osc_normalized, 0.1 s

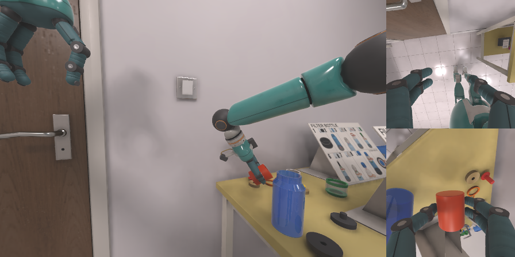R 605 -299 93, 8 -59 -80, 93 -24 28, 46, tips 0 -31 145, 12 32 147, -12 31 147. L 456 212 359, 0 1 -100, 0 -100 -1, 69, tips 0 44 146, 12 -42 147, -12 -42 147. Base. Camera 197 -12 282, 99 -13 -7, -13 -99 0

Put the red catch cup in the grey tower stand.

[0.011, 0.016, 0.003, -0.085, 0.009, 0.065, 0.51, 0.000, 0.000, 0.000, 0.000, 0.000, 0.000, 0.000, 0.000, 0.000, 0.000, 0.000, 0.000, 0.000, 0.000, 0.000, -0.10, 0.000, 0.000, 0.000, 0.000, 0.000, 0.000, 0.000, 0.000, 0.000, 0.000, 0.000, 0.000]
